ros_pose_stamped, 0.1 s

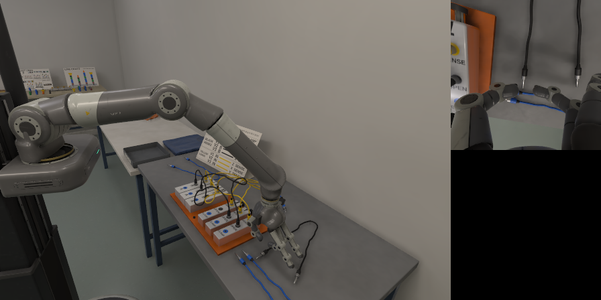R 738 -145 926, 1 0 -100, 53 -85 1, 25, tips 0 -25 158, 30 124 158, 0 23 160, -30 125 157. Base. Camera 419 -811 1619, 21 89 -41, 98 -22 3
pose: {position: {x: 0.7376, y: -0.1447, z: 0.9262}, orientation: {x: 0.961, y: 0.278, z: 0.002, w: 0.003}}
gripper: {position: 0.0248}
thumb: {thumb_x: 0.0000, thumb_y: -0.0251, thumb_z: 0.1577}
index: {index_x: 0.0303, index_y: 0.1236, index_z: 0.1581}
middle: {middle_x: 0.0000, middle_y: 0.0229, middle_z: 0.1598}
ring: {ring_x: -0.0303, ring_y: 0.1245, ring_z: 0.1567}
base: {forward: 0.0000, left: 0.0000, turn_left: 0.000}

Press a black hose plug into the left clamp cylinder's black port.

pose: {position: {x: 0.7519, y: -0.1352, z: 0.9054}, orientation: {x: 0.967, y: 0.255, z: 0.004, w: 0.011}}
thumb: {thumb_x: 0.0000, thumb_y: -0.0250, thumb_z: 0.1577}
index: {index_x: 0.0303, index_y: 0.1258, index_z: 0.1565}
middle: {middle_x: 0.0000, middle_y: 0.0234, middle_z: 0.1601}
ring: {ring_x: -0.0303, ring_y: 0.1248, ring_z: 0.1565}
